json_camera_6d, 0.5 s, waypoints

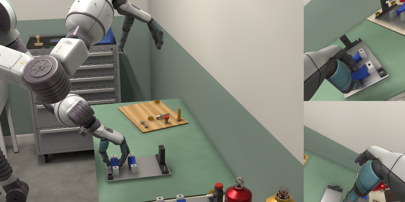R -46 -220 1549, 1 93 37, 100 -2 3, 119, tips 21 -14 152, 30 130 154, 6 130 155. L -155 252 1671, 4 93 37, -98 10 -16, 27, tips 21 -33 153, 34 -81 155, 9 -82 155. Camera 892, -2 -93 -37
{"right": {"position": [-0.046, -0.220, 1.549], "rotation": [-0.034, -0.372, 0.928, 0.999, -0.024, 0.026], "gripper": 0.119, "thumb": [0.021, -0.014, 0.152], "index": [0.030, 0.130, 0.154], "middle": [0.006, 0.130, 0.155]}, "left": {"position": [-0.155, 0.252, 1.671], "rotation": [0.185, 0.356, -0.916, -0.982, 0.103, -0.159], "gripper": 0.027, "thumb": [0.021, -0.033, 0.153], "index": [0.034, -0.081, 0.155], "middle": [0.009, -0.082, 0.155]}}

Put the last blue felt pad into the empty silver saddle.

{"right": {"position": [-0.046, -0.220, 1.549], "rotation": [-0.033, -0.372, 0.928, 0.999, -0.024, 0.026], "gripper": 0.119, "thumb": [0.021, -0.014, 0.152], "index": [0.030, 0.130, 0.154], "middle": [0.006, 0.130, 0.155]}, "left": {"position": [-0.155, 0.253, 1.672], "rotation": [0.185, 0.356, -0.916, -0.982, 0.103, -0.159], "gripper": 0.036, "thumb": [0.021, -0.028, 0.153], "index": [0.034, -0.087, 0.155], "middle": [0.009, -0.087, 0.155]}}
